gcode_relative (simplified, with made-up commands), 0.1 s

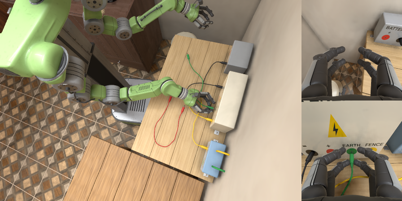R 646 -168 917, 86 -20 -46, -22 -97 0, 27, tips 18 -22 147, 18 22 147, -18 11 145, -18 -12 145. L 603 330 958, 82 -1 -57, -1 -100 0, 32, tips 18 23 146, 18 -24 146, -18 -24 147, -18 24 147. Base. Camera 558 -413 1847, -23 25 -94, 97 16 -20

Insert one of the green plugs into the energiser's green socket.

T1 G91 G1 X1.6 Y-0.5 Z-0.2 A0.0 B0.0 C0.0 S26.9
